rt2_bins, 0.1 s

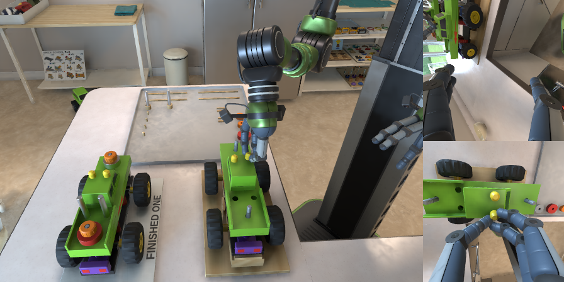R 570 -56 1116, -1 -13 -99, -47 -87 12, 0, tips 0 -10 144, 12 14 146, -12 -1 142. L 298 141 1100, 65 -24 -72, -68 25 -69, 126, tips 0 75 145, 12 -74 147, -12 -74 147. Base. Camera 965 287 1567, -49 -61 -63, -78 63 0

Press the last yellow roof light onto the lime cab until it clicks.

0 128 127 126 131 130 128 255 128 128 128 128 128 128 128 128 128 128 128 128 128 128 128 0 128 128 128 128 128 128 128 128 128 128 128 128
